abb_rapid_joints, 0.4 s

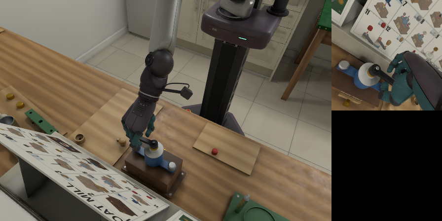R joints 24 58 32 85 93 -15 -114, 694 -9 155, 3 3 -100, 100 0 3, 13, tips 17 27 106, 18 67 107, 6 43 74, -10 40 66, -21 39 59. Torso joints 797. Base. Camera 1005 242 730, -58 -33 -74, -52 85 3
MoveAbsJ [24.1,58.4,31.5,85.0,93.1,-15.5,-113.9], vmax, fine, tool0;
g_MoveTo 13.1;
Set_thumb [17.2,27.1,106.4];
Set_index [17.6,66.9,107.4];
Set_middle [6.4,43.3,73.9];
Set_ring [-9.9,40.2,65.5];
Set_little [-21.5,39.4,59.4];
Set_torso [797.4];
Set_base [0.0,0.0,0.0];

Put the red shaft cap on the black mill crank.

MoveAbsJ [25.5,54.6,33.7,88.0,95.9,-16.6,-114.4], vmax, fine, tool0;
g_MoveTo 21.3;
Set_thumb [16.2,21.1,106.4];
Set_index [16.6,72.9,107.4];
Set_middle [6.4,43.7,73.4];
Set_ring [-9.9,40.3,65.5];
Set_little [-21.5,38.9,59.5];
